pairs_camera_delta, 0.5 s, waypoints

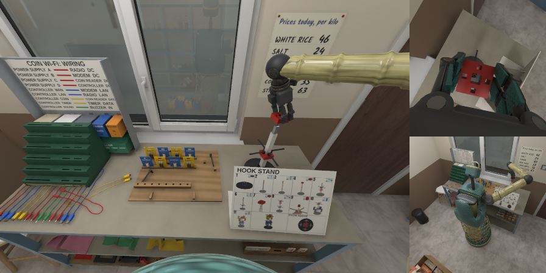R 359 -100 694, 40 65 64, 19 63 -75, 57. Base. Camera 772, 0 -78 -63

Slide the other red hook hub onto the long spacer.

position x=+1 y=+26 z=+20 rotation rx=+0.0 ry=+0.0 rz=+0.0 grip=-10 | base forward=+0 left=+0 turn_left=+0.0
